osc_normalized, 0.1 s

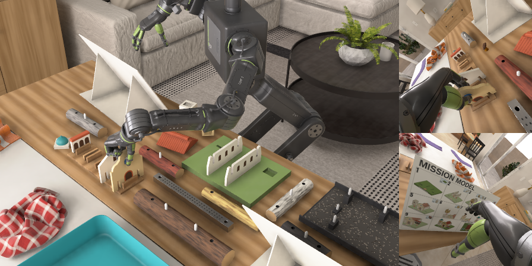R 364 -47 1011, 1 -1 -100, 100 0 1, 96, tips 15 -12 123, 21 106 124, 4 106 125, -13 107 122, -28 104 102. L 558 448 862, 1 1 -100, -50 87 0, 5, tips 15 -34 125, 24 -54 126, 7 -54 126, -10 -41 66, -21 -39 59. Base. Camera 660 1648 1789, -23 -79 -57, -96 28 0

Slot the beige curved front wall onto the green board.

[0.000, 0.000, 0.000, 0.000, 0.000, 0.000, -1.00, 0.000, 0.000, 0.000, 0.000, 0.000, 0.000, 0.000, 0.000, 0.000, 0.000, 0.000, 0.000, 0.000, 0.000, 0.000, 0.001, 0.001, 0.049, 0.000, 0.000, 0.000, 1.00, 0.001, -0.014, -0.007, -0.005, 0.006, -0.006, 0.000, 0.015, -0.001, 0.000, 0.000, 0.000, 0.000, 0.000, 0.000, 0.000, 0.000, 0.000]
